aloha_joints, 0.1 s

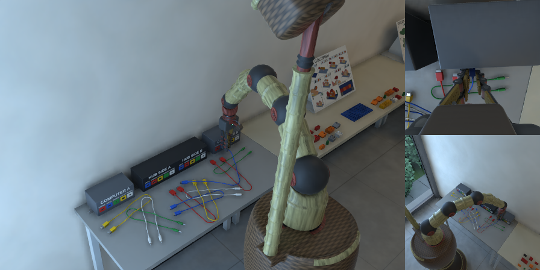R joints 18 57 22 60 0 40 -24, 723 -224 51, 1 0 -100, 10 -100 0, 15. Torso joints 341. Base. Camera -592 879 1423, 65 -46 -61, -57 -82 3
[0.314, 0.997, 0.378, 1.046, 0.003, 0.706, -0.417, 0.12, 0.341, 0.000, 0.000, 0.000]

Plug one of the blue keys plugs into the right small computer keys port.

[0.315, 0.989, 0.384, 1.056, 0.003, 0.698, -0.417, 0.07, 0.341, 0.000, 0.000, 0.001]
